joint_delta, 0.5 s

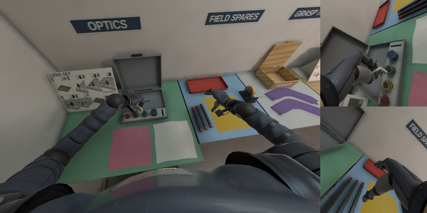R joints -30 59 8 120 28 -30 32, 458 -380 963, 34 3 -94, 93 10 34, 96, tips 15 -12 123, 21 106 124, 4 106 125, -13 107 122, -28 104 102. L joints 30 29 -48 108 32 -65 3, 510 65 933, 14 6 -99, -67 74 -5, 4, tips 15 -36 124, 24 -55 126, 7 -56 125, -10 -41 60, -22 -41 54. Torso joints 810. Base. Head -9 57. Camera 120 -11 1509, 54 -9 -84, -16 -99 0

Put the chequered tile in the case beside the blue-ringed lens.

R500500500500500501500500t500500500r500500500l500500500 L582433425415631523306496t501492498i499505498m500504498r500500500l500500500 B500500500
